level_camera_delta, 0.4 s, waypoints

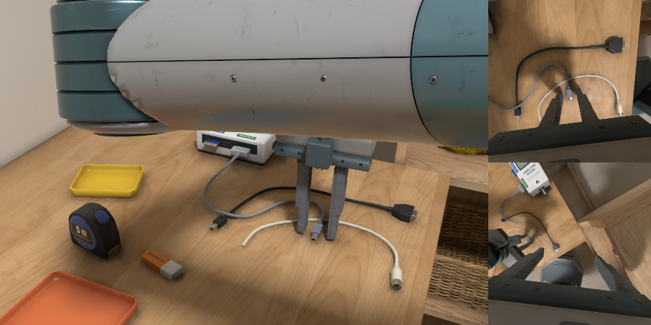R 294 244 757, 0 100 0, 90 0 43, 128. L 112 472 632, 0 100 0, 93 0 -36, 34. Camera 490, 0 50 87, 100 -1 0

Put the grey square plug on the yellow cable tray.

R501500501500500500500 L501503501500500500466
